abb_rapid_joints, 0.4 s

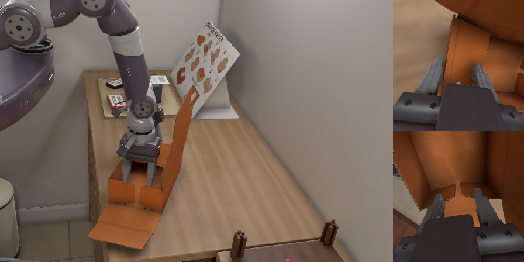R joints -10 56 -4 112 -2 16 -72, 443 -125 89, 1 -1 -100, 99 -12 1, 55. L joints -15 20 69 71 89 5 -80, 463 64 74, 32 -17 -93, -13 -98 13, 55. Torso joints 840. Base. Camera 574 -1072 788, 0 87 -49, 99 5 11
T_ROB_R: MoveAbsJ [-9.6,56.1,-4.4,112.1,-1.5,15.8,-72.0], vmax, fine, tool0;
T_ROB_R: g_MoveTo 54.9;
T_ROB_L: MoveAbsJ [-14.9,19.7,68.6,70.8,89.1,4.6,-79.7], vmax, fine, tool0;
T_ROB_L: g_MoveTo 54.6;
Set_torso [839.6];
Set_base [0.0,0.0,0.0];

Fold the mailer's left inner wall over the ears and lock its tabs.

T_ROB_R: MoveAbsJ [-9.4,57.0,-4.3,111.5,-0.9,15.6,-72.9], vmax, fine, tool0;
T_ROB_R: g_MoveTo 55.6;
T_ROB_L: MoveAbsJ [-19.0,17.3,86.5,52.9,88.7,-4.7,-78.3], vmax, fine, tool0;
T_ROB_L: g_MoveTo 50.6;
Set_base [0.0,0.1,0.0];
